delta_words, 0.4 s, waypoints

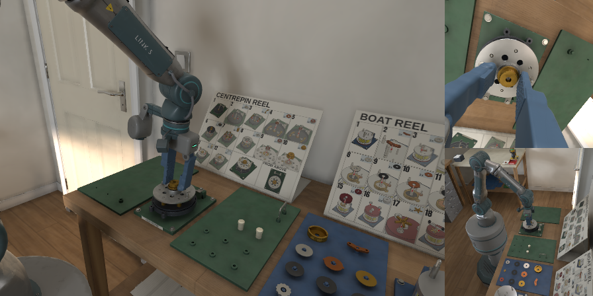R -117 341 609, -11 99 7, -86 -13 49, 36. Base. Camera 431, 3 37 93, 100 -7 0

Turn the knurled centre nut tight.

R near 14 ccw 55 B500500500
